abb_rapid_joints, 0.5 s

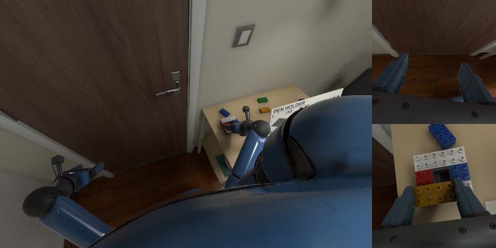R joints 49 -10 128 25 -89 141, 392 -431 73, 60 -5 -80, -7 -100 0, 62. L joints 31 -14 142 27 -97 146, 411 294 136, 62 -16 -77, -24 -97 0, 80. Torso joints 596. Base. Camera 95 -26 748, 50 -20 -84, -37 -93 0
T_ROB_R: MoveAbsJ [49.1,-10.0,127.7,25.1,-89.4,141.3], vmax, fine, tool0;
T_ROB_R: g_MoveTo 62.2;
T_ROB_L: MoveAbsJ [30.7,-13.6,142.0,27.2,-96.8,146.2], vmax, fine, tool0;
T_ROB_L: g_MoveTo 80.4;
Set_torso [595.8];
Set_base [0.0,0.0,0.0];

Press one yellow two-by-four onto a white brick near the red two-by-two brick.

T_ROB_R: MoveAbsJ [48.4,-10.2,124.4,24.0,-86.9,140.4], vmax, fine, tool0;
T_ROB_R: g_MoveTo 52.3;
T_ROB_L: MoveAbsJ [29.9,-13.3,142.0,26.6,-96.9,146.8], vmax, fine, tool0;
Set_torso [595.0];
Set_base [0.1,0.0,0.0];
